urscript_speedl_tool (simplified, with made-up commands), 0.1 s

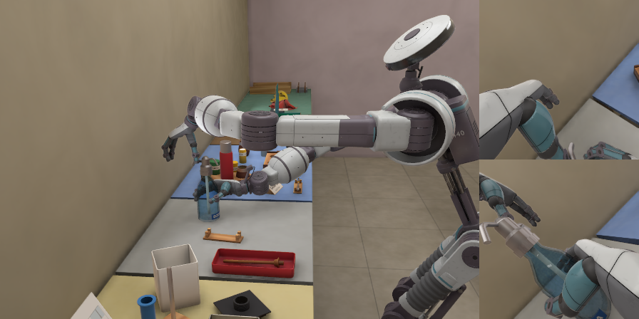R -173 749 1790, -67 23 -71, -73 -1 68, 74, tips 26 11 153, 32 105 154, 7 107 155. L -259 583 1844, 1 100 -1, 90 -1 -44, 115, tips 13 12 151, 30 -123 154, 6 -123 154. Base. Camera 848, -1 31 95, 100 3 0

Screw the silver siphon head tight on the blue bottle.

right: speedl(in_tool([0.000, 0.000, 0.000, 0.00, 0.00, 0.00]), a=5)
right: rq_move(127)
right: set_thumb([0.000, 0.000, 0.000])
right: set_index([0.000, 0.000, 0.000])
right: set_middle([0.000, 0.000, 0.000])
left: speedl(in_tool([0.135, 0.081, -0.002, 0.03, 0.01, 0.11]), a=5)
left: rq_move(29)
left: set_thumb([0.014, -0.011, 0.002])
left: set_index([0.000, 0.000, 0.000])
left: set_middle([0.000, 0.000, 0.000])
set_base([0.000, 0.000, 0.00])
